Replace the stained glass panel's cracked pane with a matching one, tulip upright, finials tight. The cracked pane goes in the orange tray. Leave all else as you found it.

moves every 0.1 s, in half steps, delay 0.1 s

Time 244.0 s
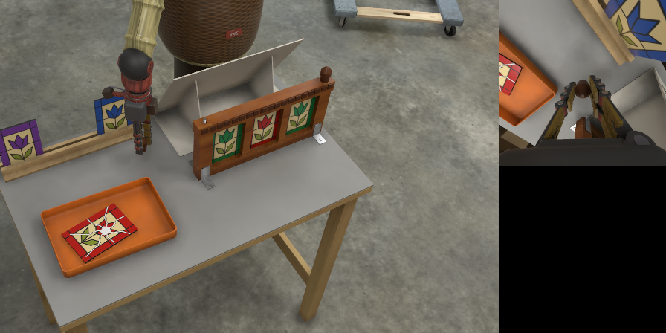C548 R445807546500600499503501600029e467667623

R546398495502438499500
R546398495502436499500
R543396494502436499500
R543396494500434500500
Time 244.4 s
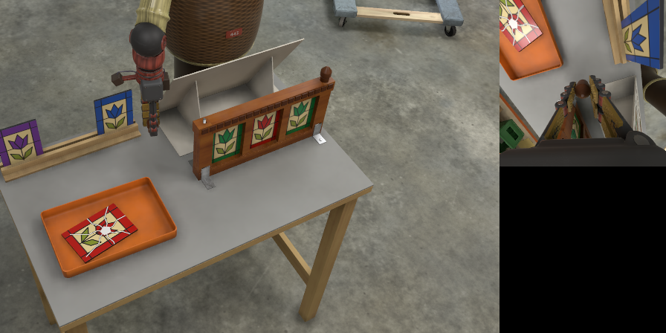C548 R453789545500600499466501594029e472655628

R548400494500434500500
R556408493500436500500
R566420490500436500500
R578442489500436500500
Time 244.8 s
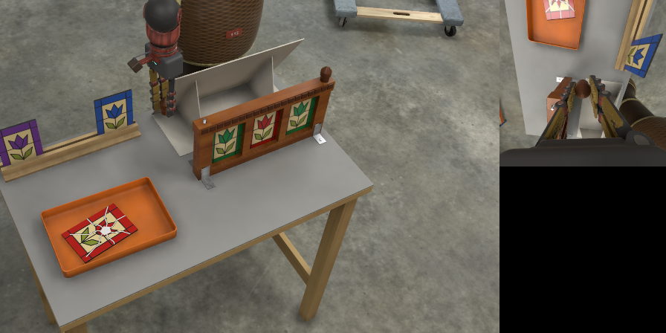C548 R464769542500600500424500565029e479647633

R589458484500438500500
R588482487500444500500
R576498488500452500500
R550518495500470500500
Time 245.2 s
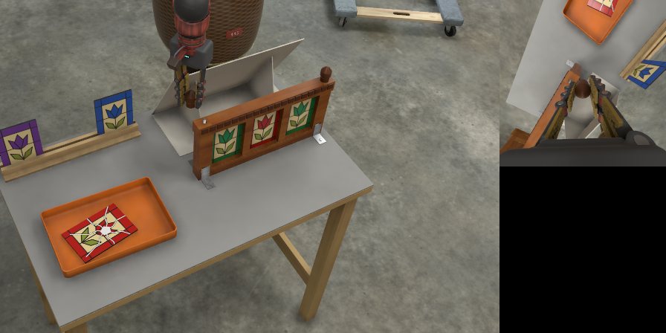C548 R482764539500600500404500529029e486646632

R525528497499486498500
R508528503
R500520504
R500506504498500501500
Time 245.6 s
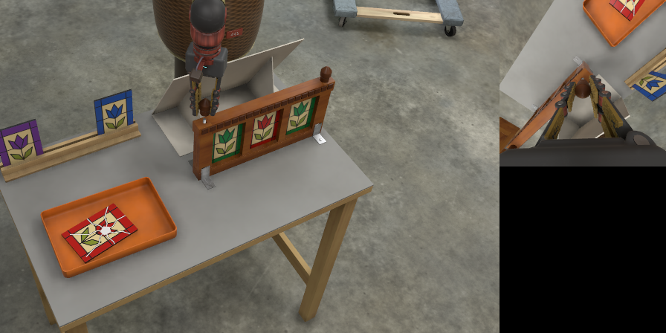C548 R485770538501600501403501523029e488649630

R502500504
hold
hold
R501502502
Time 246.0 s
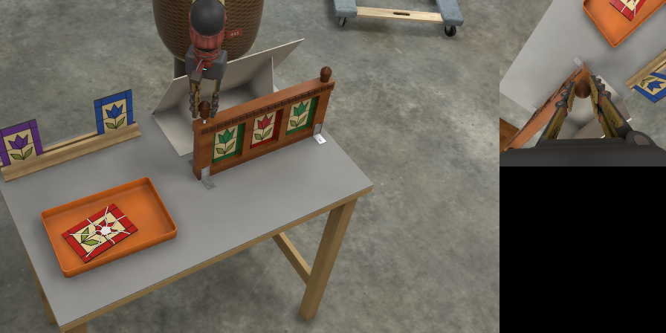C548 R485771538500600500403500523029e488649630

R500508500
R501514502
R501516502
R500510504
